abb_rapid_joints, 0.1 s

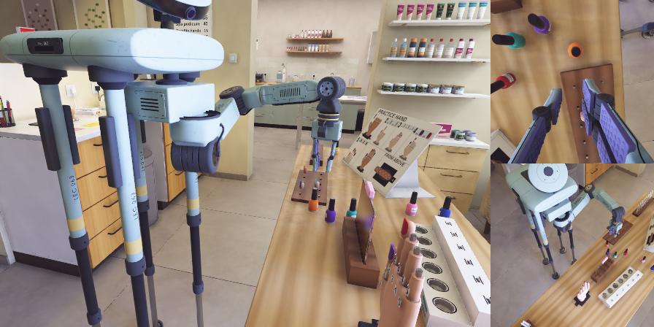R joints -106 104 73 116 70 99 77, 515 291 141, 0 -1 -100, -100 2 0, 27. Torso joints 603. Base. Camera 655 -613 451, -40 86 -33, 90 43 2
MoveAbsJ [-105.8,103.6,72.5,115.6,69.6,99.1,77.4], vmax, fine, tool0;
g_MoveTo 26.8;
Set_torso [603.1];
Set_base [0.0,0.0,0.0];

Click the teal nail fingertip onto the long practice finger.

MoveAbsJ [-108.5,100.7,75.8,112.7,74.6,98.5,83.9], vmax, fine, tool0;
